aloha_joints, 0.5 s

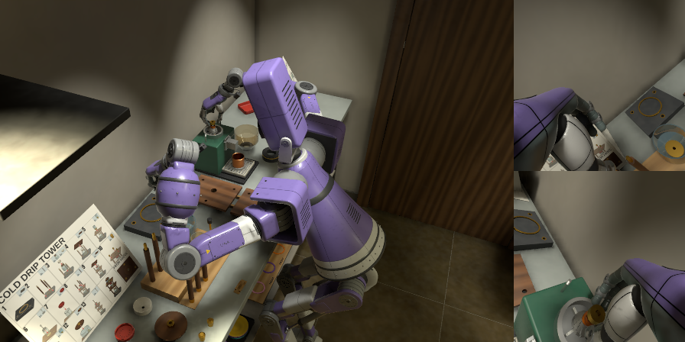R joints 123 69 -82 87 99 -64 -14, 575 -345 233, -1 -1 -100, 85 52 -1, 28, tips 15 25 124, 24 68 125, 6 69 126, -9 40 64. L joints 108 59 -24 125 85 -115 44, 418 250 384, 0 0 -100, -99 15 0, 43, tips 15 -18 124, 24 -75 126, 6 -76 125, -10 -40 66. Torso joints 368. Base. Camera -245 1096 1313, 30 -71 -64, -92 -40 1
[1.879, 1.034, -0.416, 2.180, 1.478, -2.009, 0.771, 0.44, 0.015, -0.018, 0.124, 0.024, -0.075, 0.126, 0.006, -0.076, 0.125, -0.010, -0.040, 0.066, 2.139, 1.201, -1.423, 1.521, 1.720, -1.126, -0.252, 0.29, 0.015, 0.025, 0.124, 0.024, 0.068, 0.125, 0.006, 0.069, 0.126, -0.009, 0.040, 0.064, 0.368, 0.000, 0.000, 0.000]

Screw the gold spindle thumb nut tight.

[1.889, 1.031, -0.416, 2.179, 1.482, -2.016, 0.775, 0.44, 0.015, -0.019, 0.124, 0.024, -0.075, 0.126, 0.006, -0.076, 0.125, -0.010, -0.040, 0.066, 2.134, 0.903, -1.365, 0.907, 2.085, -1.653, -1.370, 0.22, 0.015, 0.030, 0.124, 0.024, 0.064, 0.125, 0.006, 0.063, 0.126, -0.009, 0.040, 0.065, 0.366, 0.000, 0.000, 0.000]
